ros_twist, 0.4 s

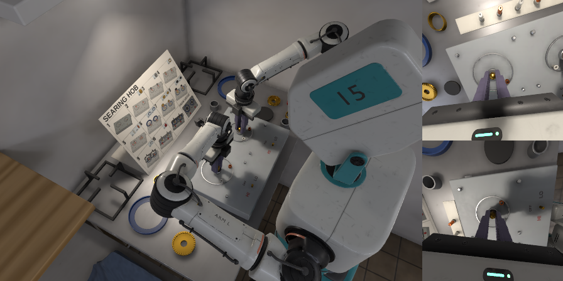R 455 -210 82, 0 0 -100, -99 12 0, 16. L 426 -7 80, 1 0 -100, 1 -100 0, 16. Base. Camera 103 452 1032, 35 -46 -81, -80 -60 -1

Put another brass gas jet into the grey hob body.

right_twist: {linear: {x: 0.000, y: 0.000, z: 0.000}, angular: {x: 0.00, y: 0.00, z: 0.00}}
right_gripper: {position: 0.027}
left_twist: {linear: {x: 0.001, y: 0.001, z: 0.000}, angular: {x: 0.00, y: 0.00, z: 0.00}}
left_gripper: {position: 0.027}
cmd_vel: {linear: {x: -0.001, y: 0.000}, angular: {z: 0.000}}
